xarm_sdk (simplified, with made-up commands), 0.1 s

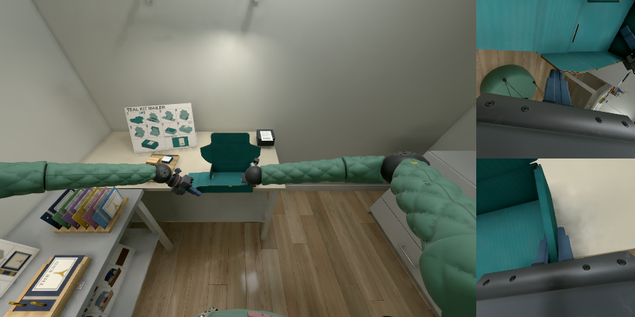R 751 -71 823, 58 0 -82, 1 -100 0, 9. L 649 208 835, 1 -67 -74, 1 -74 67, 0. Base. Head 0 42. Camera 147 3 1541, 74 0 -68, 0 -100 0
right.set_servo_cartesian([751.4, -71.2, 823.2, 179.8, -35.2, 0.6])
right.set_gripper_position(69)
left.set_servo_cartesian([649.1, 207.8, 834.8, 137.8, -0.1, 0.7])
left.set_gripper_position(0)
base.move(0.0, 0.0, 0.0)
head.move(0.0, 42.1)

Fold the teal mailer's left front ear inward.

right.set_servo_cartesian([752.0, -70.9, 821.4, 179.9, -35.7, 0.4])
right.set_gripper_position(34)
left.set_servo_cartesian([679.1, 207.7, 835.3, 138.1, -0.2, 0.8])
left.set_gripper_position(3)
head.move(0.1, 42.1)
